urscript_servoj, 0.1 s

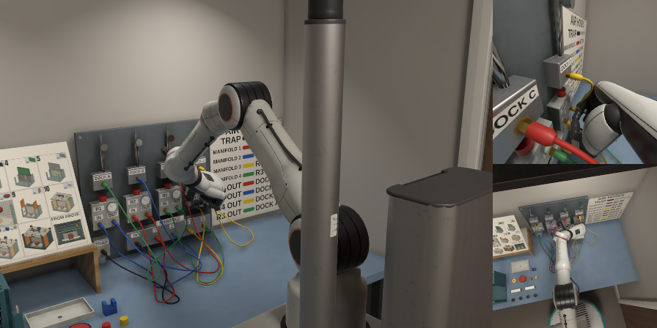R joints 7 46 80 125 -48 -22, 839 -233 136, 53 -8 -84, -7 -100 5, 0, tips 25 58 153, 26 75 156, 9 62 101, -14 58 89, -30 57 81. Torso joints 579. Base. Camera -507 652 689, 75 -61 -25, -63 -77 -1
servoj([0.1251, 0.8001, 1.3927, 2.1834, -0.8356, -0.3801])
rq_move(255)
set_thumb([0.025, 0.058, 0.153])
set_index([0.026, 0.075, 0.156])
set_middle([0.009, 0.062, 0.101])
set_ring([-0.014, 0.058, 0.089])
set_little([-0.030, 0.057, 0.081])
set_torso([0.579])
set_base([0.000, 0.000, 0.0000])

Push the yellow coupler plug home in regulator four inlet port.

servoj([0.1235, 0.8124, 1.3814, 2.1833, -0.8371, -0.3780])
set_thumb([0.025, 0.052, 0.154])
set_index([0.026, 0.081, 0.156])
set_middle([0.008, 0.062, 0.103])
set_ring([-0.014, 0.058, 0.092])
set_little([-0.030, 0.056, 0.083])
set_base([0.000, 0.000, -0.0001])
